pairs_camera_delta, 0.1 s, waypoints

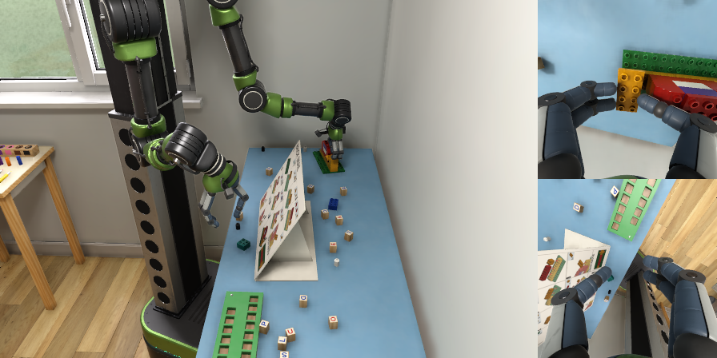R -110 95 1098, 4 85 53, -90 26 -35, 43, tips 0 -31 145, 12 30 147, -12 30 147. L 272 -95 1805, 3 87 49, -14 -49 86, 25, tips 0 21 127, 12 -21 130, -12 -21 130. Base. Camera 1693, -3 -85 -53

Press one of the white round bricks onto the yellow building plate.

R: position x=+0 y=+0 z=+0 rotation rx=+0.1 ry=-0.1 rz=+0.5 grip=+1 thumb thumb_x=+0 thumb_y=+0 thumb_z=+0 index index_x=+0 index_y=+1 index_z=+0 middle middle_x=+0 middle_y=+1 middle_z=+0 | L: position x=+0 y=-6 z=-4 grip=+7 thumb thumb_x=+0 thumb_y=+4 thumb_z=+2 index index_x=+0 index_y=-3 index_z=+1 middle middle_x=+0 middle_y=-2 middle_z=+0 | base forward=+0 left=+0 turn_left=+0.0
